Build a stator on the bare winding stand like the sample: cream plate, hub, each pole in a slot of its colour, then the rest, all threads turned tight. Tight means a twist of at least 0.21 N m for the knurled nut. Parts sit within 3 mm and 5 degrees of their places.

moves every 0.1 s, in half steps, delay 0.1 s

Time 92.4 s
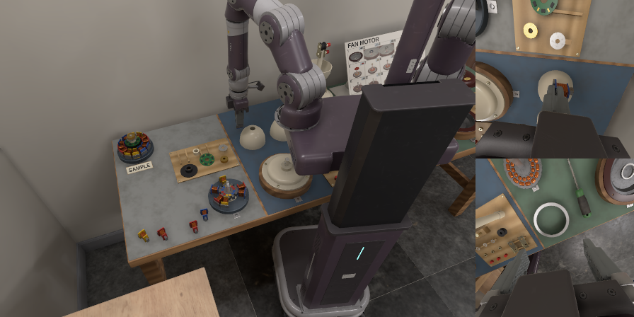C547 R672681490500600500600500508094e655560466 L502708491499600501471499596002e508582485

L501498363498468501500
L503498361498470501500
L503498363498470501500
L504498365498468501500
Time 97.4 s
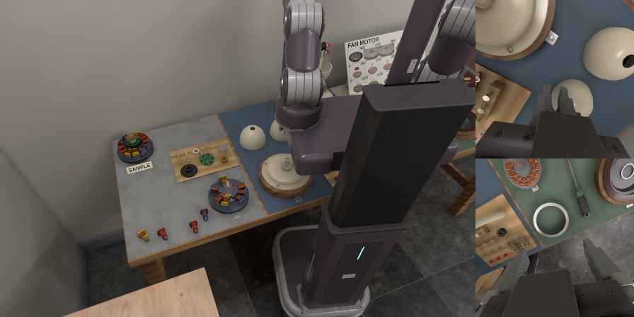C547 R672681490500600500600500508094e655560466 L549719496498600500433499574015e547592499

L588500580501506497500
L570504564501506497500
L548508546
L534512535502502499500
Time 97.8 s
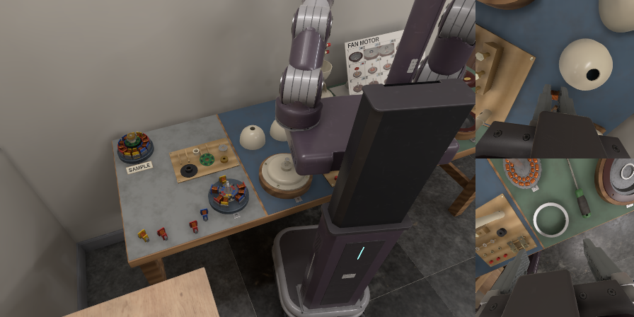C547 R672681490500600500600500508094e655560466 L566720510500600500436500577015e562593501

L530514528
L530516522502502499500
L524522518
L514534510
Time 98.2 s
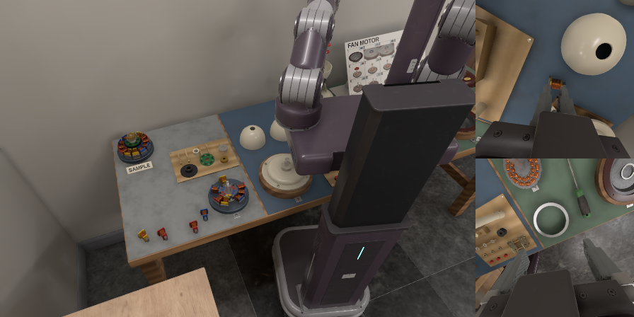C547 R672681490500600500600500508094e655560466 L573723516500600501437500578015e567597502

L506532506500500500500
L503516501
L499502498
hold
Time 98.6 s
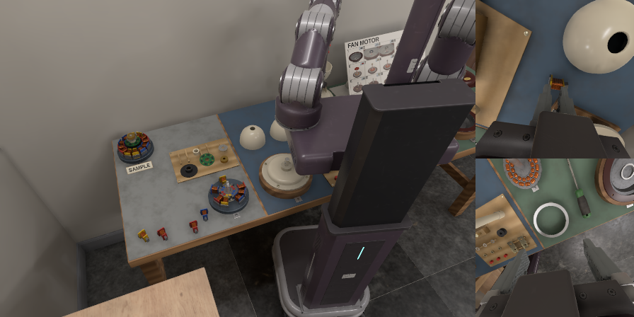C547 R672681491500600500600500508094e655560466 L574729518500600500437500578015e569603504

hold
hold
L505506494500498500500
L507512489500496500500
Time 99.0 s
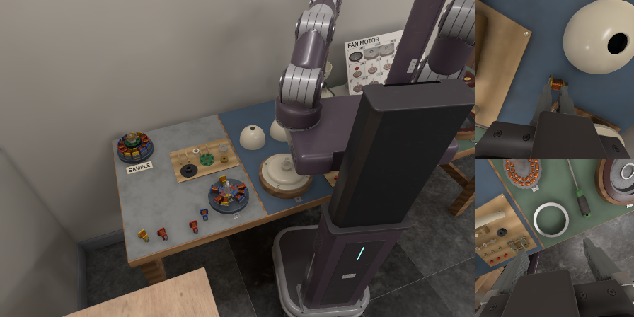C547 R672681490500600500600500508094e655560466 L574729517500600501437500578015e569603504

L505514490
L502514493
L501512496
L499506498502498499485
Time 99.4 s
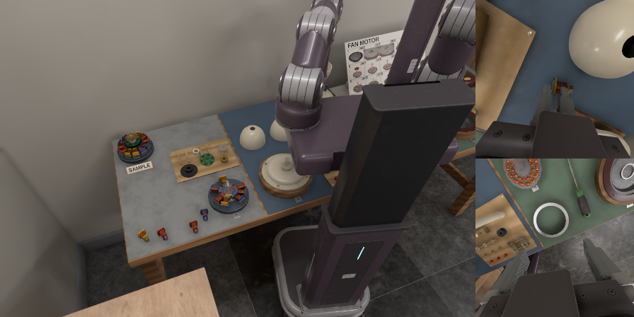C547 R672681490500600500600500508094e655560466 L575732516500600500436500577015e571606504

hold
L497498499500500500500
hold
L500494500
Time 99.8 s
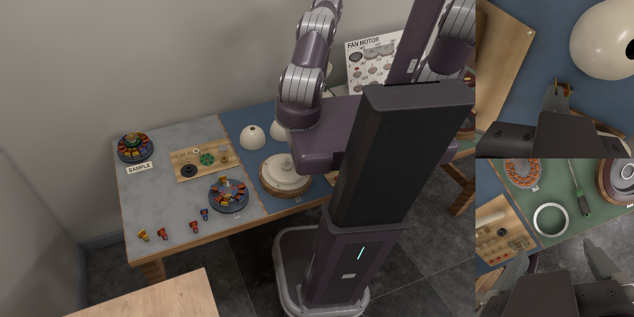C547 R672681490500600500600500508094e655560466 L575733516500600501436500576002e571607504

L499474498
L499450498
L497420497
L491402492
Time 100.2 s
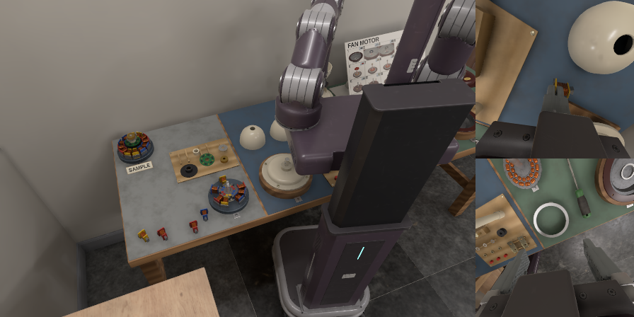C547 R672681490500600500600500508094e655560466 L575726516500600501436499576002e570602503

L468410472500502500500
L445432452498506501500
L426464437498508501500
L418486431498508501500
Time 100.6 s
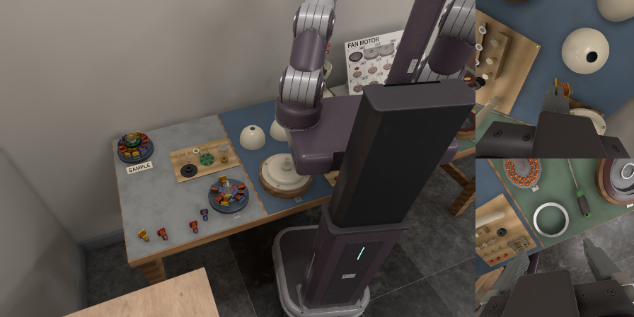C547 R672681490500600500600500508094e655560466 L568709510500600501438499578002e564585496

L414498426498508501500
L414500426498508501500
L412500425501508502500
L411498423501508502500
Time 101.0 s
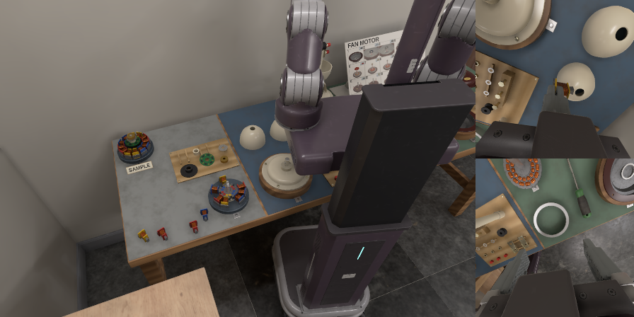C547 R672681490500600500600500508094e655560466 L550708495501600501442500582002e551581494

L411498423499508503500
L414500424499510503500
L414500424499510503500
L415500422499508503500
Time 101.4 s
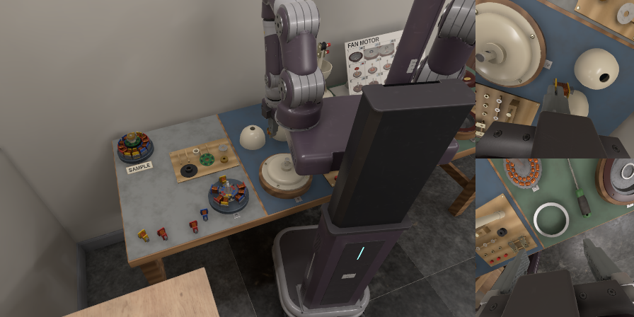C547 R672681490500600500600500508094e655560466 L531708480500600501448499585002e531582491

L417500415499508503500
L421500409499508503500
L429500399499510503500
L438500389499510503500
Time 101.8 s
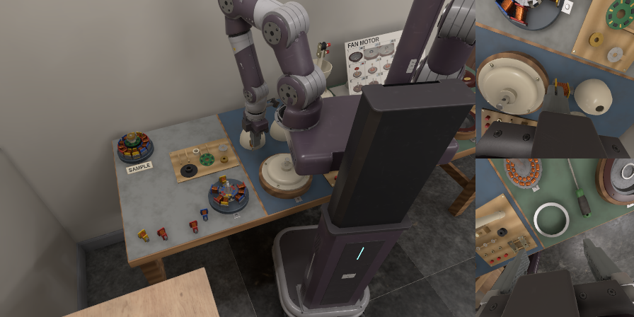C547 R672681490500600500600500508094e655560466 L514709462500600501453499588002e504583475

L446498381498510501500
L454498374496510501500
L460500370496510501500
L462502371496510501500
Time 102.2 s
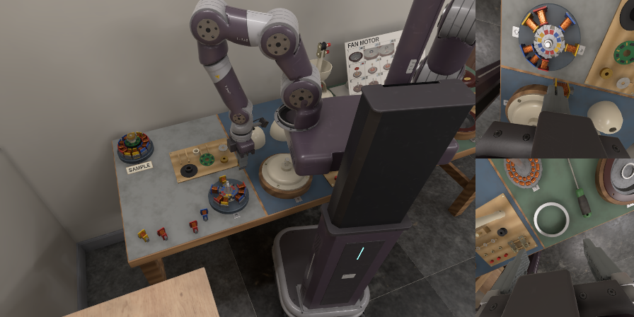C547 R672681490500600500600500508094e655560466 L503709437500600501460499592002e489583441

L467518387496508501500
L473538408496506501500
L482550443498504501500
L492548473
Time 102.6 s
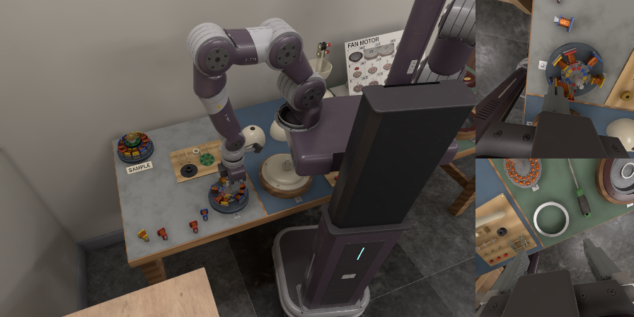C547 R672681490500600501600500508094e655560466 L496714415499600500465499594002e489586413

L498530492498502501500
Le635510563
Le638500566
Le577496539
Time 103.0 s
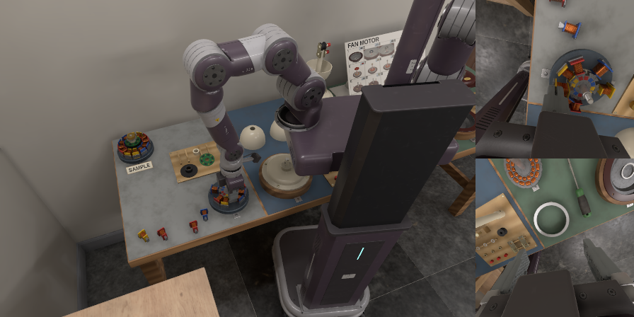C547 R672681490500600501600500508094e655560466 L495719413499600500466500594002e487593409

Le577496539
Le577496539
Le577496539
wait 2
L503514501
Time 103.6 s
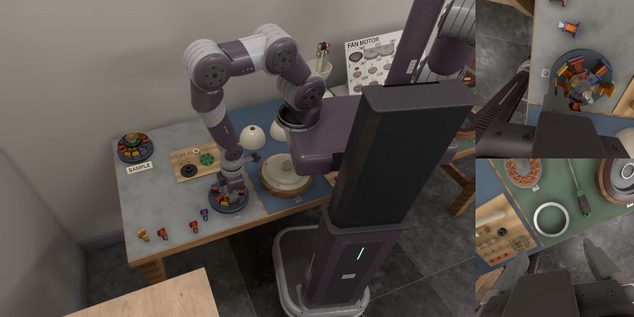C547 R672681490500600501600500508094e655560466 L496719413499600500466500594002e487593409

L503528501500498500500
L501530502
L501524502
L503514501
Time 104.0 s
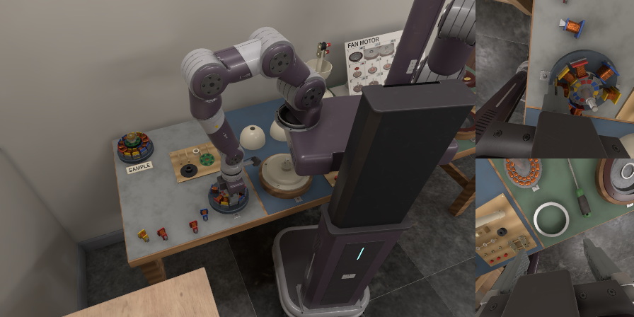C547 R672681490500600501600500508094e655560466 L496724413499600500465500594002e486598408

hold
hold
hold
L500506500
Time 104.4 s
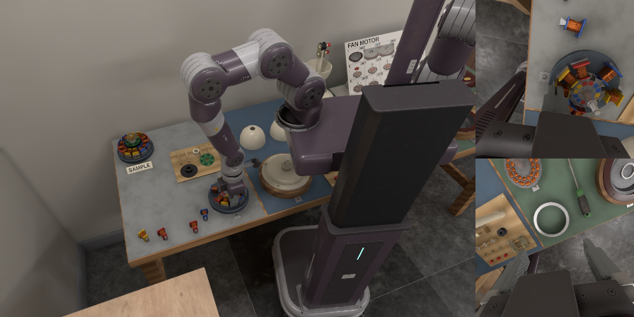C547 R672681490500600501600500508094e655560466 L496726413499600500465500594002e485600407

L500514500500502500500
L500514500
L500506500500500500513
hold
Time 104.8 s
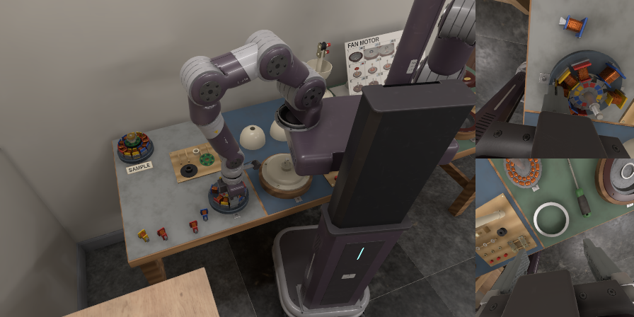C547 R672681490500600501600500508094e655560466 L496728413499600500466500594004e484602407

L501502502
hold
L498498501
L496482501
L485464498
L450470495500504500500
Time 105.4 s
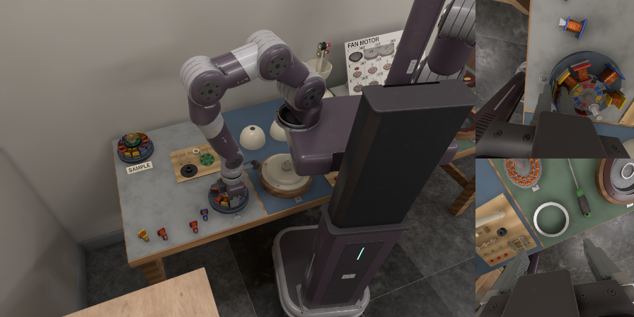C547 R672681490500600501600500508094e655560466 L495727413499600500465500594015e484601408

L415486489500506500500
L397498486500508500500
L399504485500506500500
L427518489500504500500
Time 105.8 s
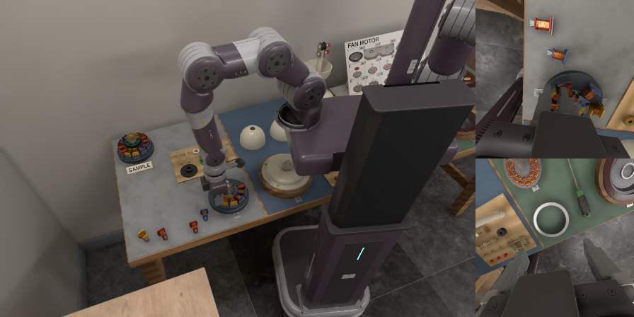C547 R672681490500600501600500508094e655560466 L480723411499600500469500595015e483596412

L461526495
L485520498501502502500
hold
hold
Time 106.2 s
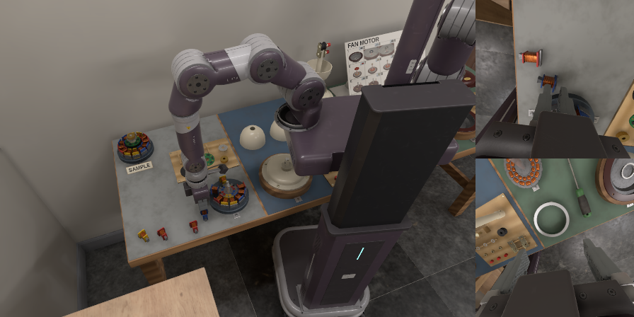C547 R672681490500600501600500508094e655560466 L469727409500600500471500596015e479601412

hold
L503498501
L503500501
L504512501500504500500
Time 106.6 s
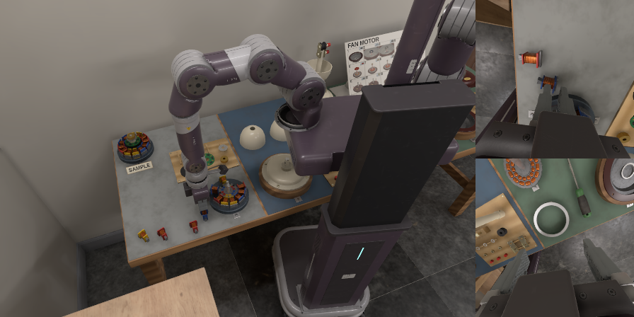C547 R672681490500600501600500508094e655560466 L469727409499600500471500596015e478601412

L504522501500508500500
L503524501
L503522501500504500500
L502514499
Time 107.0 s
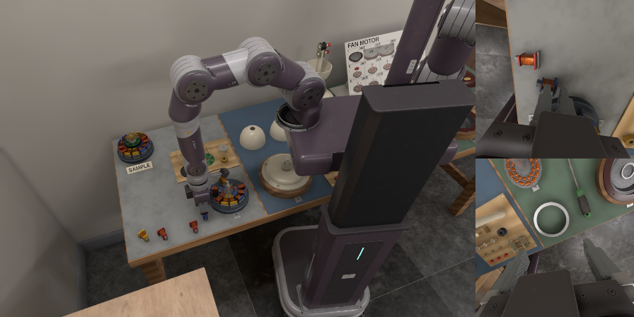C547 R672681490500600501600500508094e655560466 L470731409499600500475500597015e477605412

L502506499500500500485
hold
hold
hold
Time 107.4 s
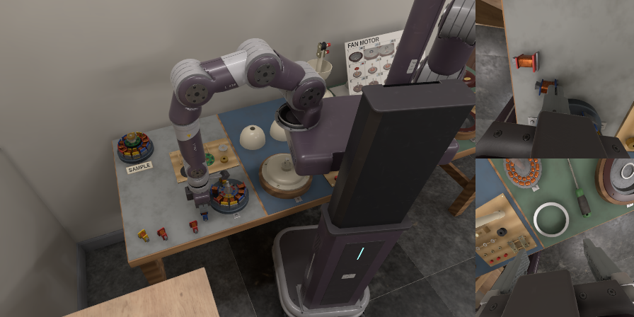C547 R672681490500600501600500508094e655560466 L470733409499600500475500597002e477606412

L501500502
L501482502
L501460504
L505436517500490500500
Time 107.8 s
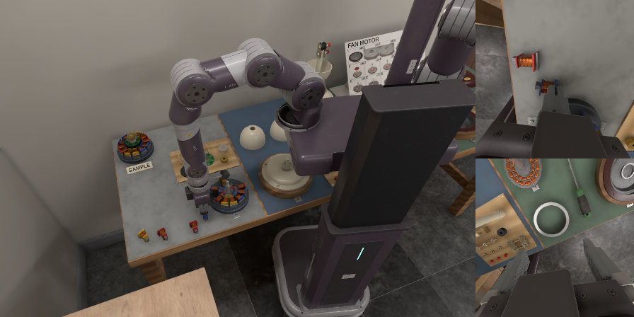C547 R672681490500600501600500508094e655560466 L470732409500600500475500597002e477605412

Re499500498 L513426536500476500500e510428531
L523446562500460500500
L529476585500446500500
L531496593500440500500
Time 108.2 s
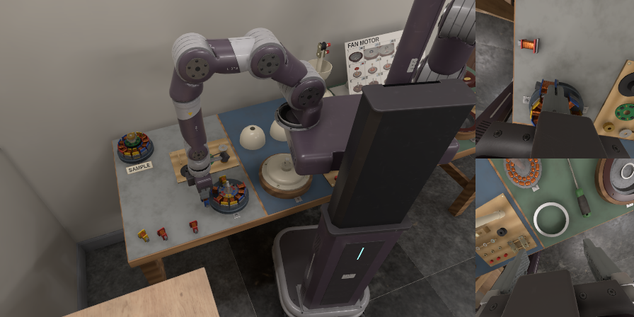C547 R672681490500600501600500508094e655560466 L472719416499600500460500592002e479593418

L528500590502442499500
L523500568502454499500
L516500545503470501500
L509500522501484502500
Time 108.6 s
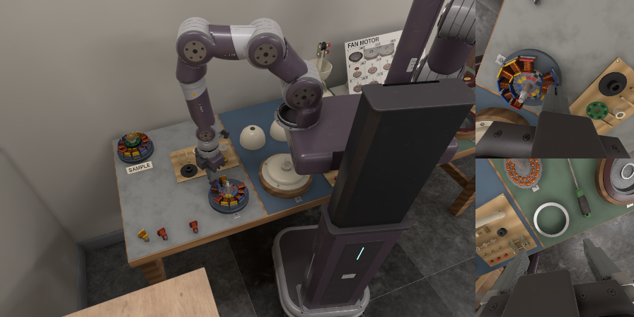C547 R672681490500600501600500508094e655560466 L478719434500600499428500569002e479592434

hold
hold
hold
L503512503502502499500
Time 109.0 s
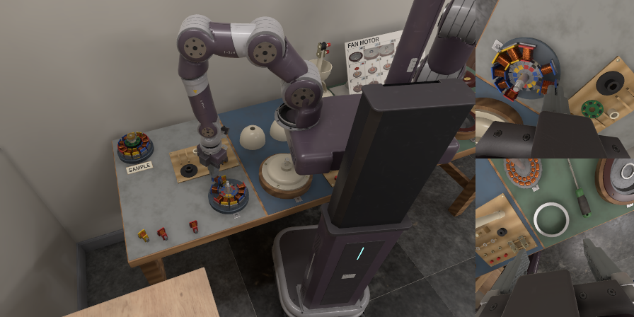C547 R672681490500600501600500508094e655560466 L479719437499600500423499564002e480592437

L504526505502504499500
L503528503
L503524501
L500512500
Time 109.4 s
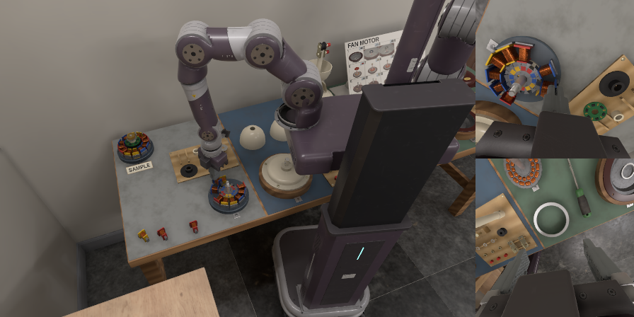C547 R672681490500600501600500508094e655560466 L479724438499600501424499565002e478597437

hold
L502498499
hold
hold
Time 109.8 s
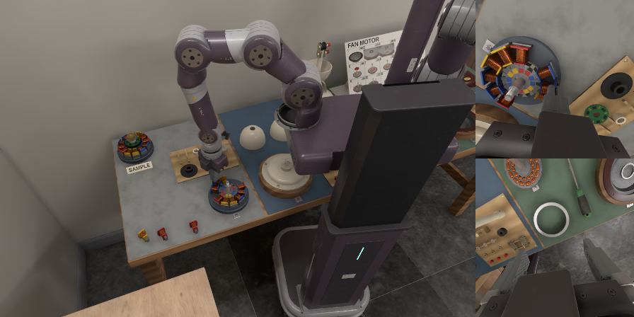C547 R672681490500600501600500508094e655560466 L479725438499600501424499565002e477598437

hold
L500508500500498500500
L499516498500496500500
L499512498
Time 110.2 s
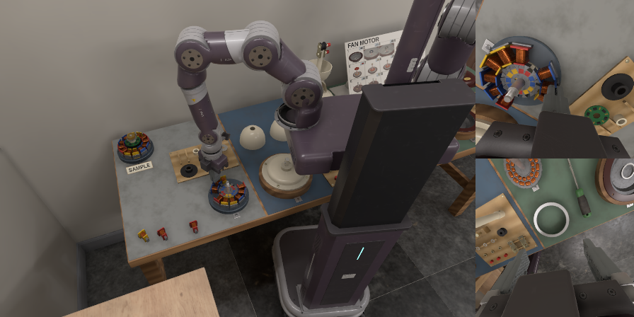C547 R672681490500600501600500508094e655560466 L479727438499600501424499564002e477599437

L500504500498500501513
hold
L502500499500500500500
hold
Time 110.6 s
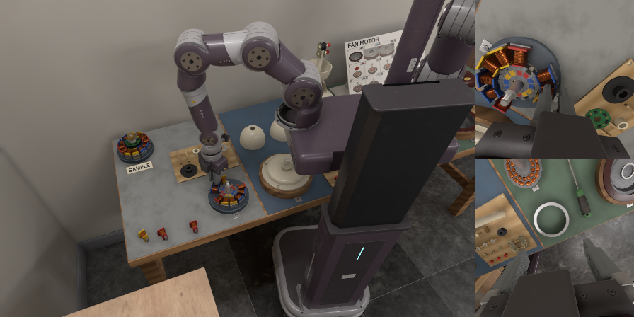C547 R672681490500600501600500508094e655560466 L479728438499600500423499564015e476601438

L500496500
L496478495
L486462483500502500500
L455468451500506500500
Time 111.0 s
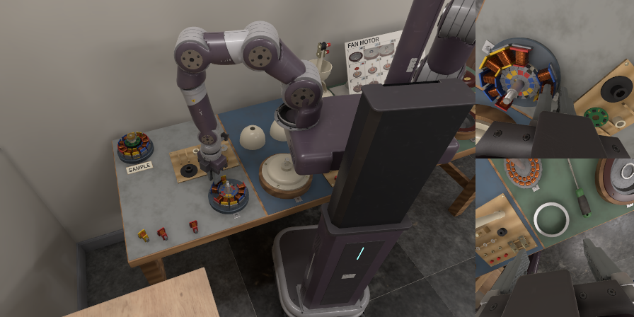C547 R672681490500600501600500508094e655560466 L478725437499600500423499564015e477599437

L424488419500510500500
Re501500502 L408498399500512500500e498512421
L402500394500514500500
L402498392500514500500
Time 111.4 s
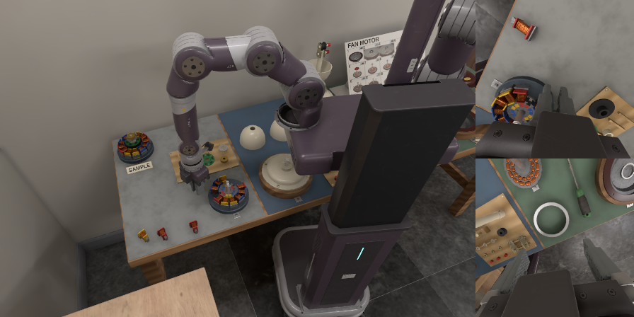C547 R672681490500600501600500508094e655560466 L462723420499600500428499569015e477597424

L404500394498514501500
L407500397498512501500
L414504405498512501500
L439516431499508503500
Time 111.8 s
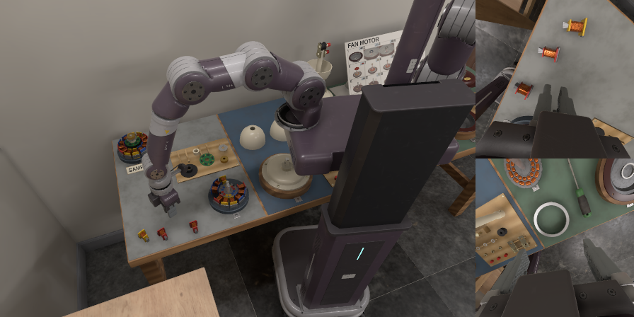C547 R672681490500600501600500508094e655560466 L442723398500600501435500576015e476604411

L465528463499506503500
L488522487
L497508497
L501500502
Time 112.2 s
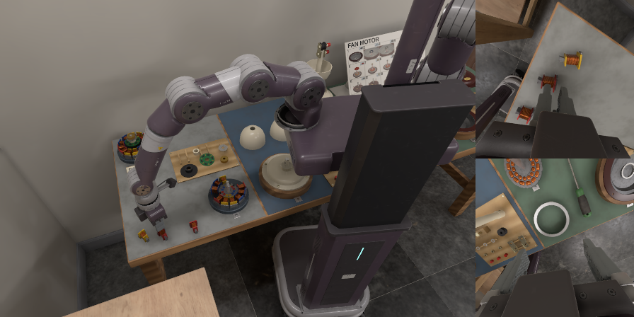C547 R672681490500600501600500508094e655560466 L435727390500600500438499578015e474614406

hold
hold
hold
L500510500
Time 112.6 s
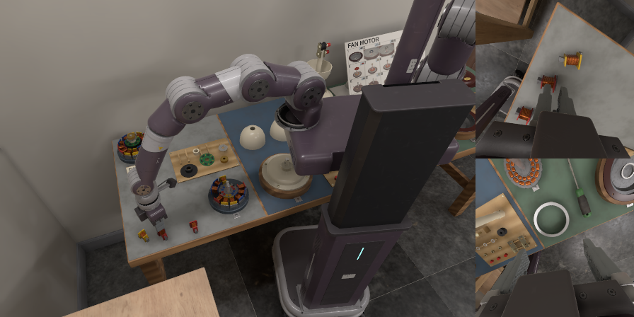C547 R672681490500600501600500508094e655560466 L435727390499600500438499578015e474614406

L503522501
L503524501
L503520501
L503512501
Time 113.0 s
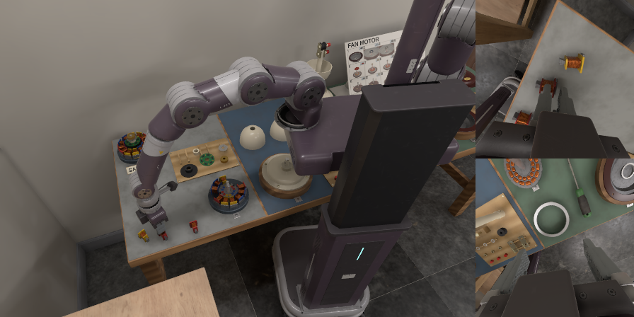C547 R672681490500600501600500508094e655560466 L435732390499600500438499578015e474617406

L503504501500498500485
hold
L503500501500500500500
hold
L503496501
